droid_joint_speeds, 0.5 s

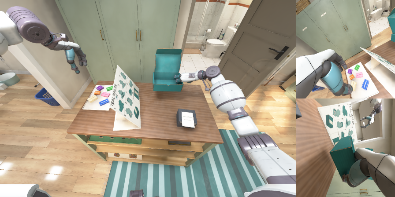R joints 42 34 -19 80 89 -62 -102, 814 -255 1007, 67 22 -71, -9 97 22, 4, tips 21 47 152, 30 71 153, 6 73 153. L joints 130 70 -120 111 75 -59 46, 659 389 1225, -1 0 -100, -100 0 1, 60, tips 21 -18 153, 30 -98 154, 6 -98 155. Torso joints 567. Base. Head 0 47. Camera 110 1 1546, 68 0 -73, 0 -100 0

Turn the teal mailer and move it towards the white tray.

[0.00, 0.00, 0.00, 0.00, 0.00, 0.00, 0.00, 1.00, 0.000, 0.000, 0.000, 0.000, 0.000, 0.000, 0.000, 0.000, 0.000, 0.00, 0.00, 0.00, 0.00, 0.00, 0.00, 0.00, 0.49, 0.000, 0.000, 0.000, 0.000, 0.000, 0.000, 0.000, 0.000, 0.000, 0.000, 0.037, 0.086, -0.073, 0.00, 0.00]
